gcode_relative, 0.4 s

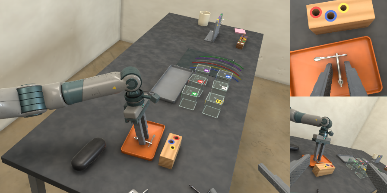R 530 -498 233, 60 80 -7, 77 -56 31, 128. L 715 -126 22, 6 -26 -96, -98 -21 0, 28. Camera -4 -499 791, 72 39 -58, 53 -85 9

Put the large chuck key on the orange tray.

T1 G91 G1 X-0.1 Y-0.1 Z0.0
T2 G91 G1 X-0.1 Y4.5 Z51.3
